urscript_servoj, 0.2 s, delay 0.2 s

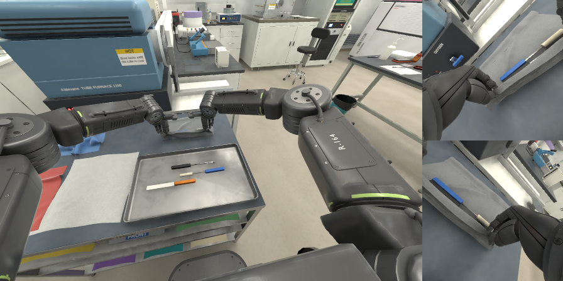R joints 96 20 -113 71 75 -54 61, 657 -88 45, -11 0 -99, 99 0 -11, 0, tips 13 37 102, 17 48 105, 3 46 104, -11 43 102, -23 45 92. L joints 96 21 -113 71 75 -53 59, 657 100 46, -11 0 -99, -99 1 11, 0, tips 12 -41 102, 18 -49 106, 3 -47 106, -11 -40 102, -23 -42 92. Torso joints 617. Base. Camera 134 -15 508, 68 -13 -72, -19 -98 0
servoj([1.6764, 0.3418, -1.9765, 1.2312, 1.3057, -0.9378, 1.0682]) # right
rq_move(255) # right
set_thumb([0.013, 0.037, 0.102]) # right
set_index([0.017, 0.048, 0.105]) # right
set_middle([0.003, 0.046, 0.104]) # right
set_ring([-0.011, 0.043, 0.102]) # right
set_little([-0.023, 0.045, 0.092]) # right
servoj([1.6772, 0.3737, -1.9734, 1.2430, 1.3121, -0.9303, 1.0349]) # left
rq_move(255) # left
set_thumb([0.012, -0.041, 0.102]) # left
set_index([0.018, -0.049, 0.106]) # left
set_middle([0.003, -0.047, 0.106]) # left
set_ring([-0.011, -0.040, 0.102]) # left
set_little([-0.023, -0.042, 0.092]) # left
set_torso([0.617])
set_base([0.000, 0.000, 0.0000])

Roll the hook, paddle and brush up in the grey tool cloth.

servoj([1.6243, 0.2662, -1.9340, 1.0232, 1.4036, -0.9495, 0.8964]) # right
set_thumb([0.013, 0.041, 0.101]) # right
set_index([0.017, 0.044, 0.104]) # right
set_middle([0.003, 0.045, 0.104]) # right
servoj([1.6248, 0.2918, -1.9308, 1.0288, 1.4135, -0.9492, 0.8604]) # left
set_thumb([0.013, -0.043, 0.101]) # left
set_index([0.017, -0.041, 0.103]) # left
set_middle([0.003, -0.043, 0.104]) # left
set_ring([-0.011, -0.041, 0.102]) # left
set_base([0.000, 0.000, 0.0001])
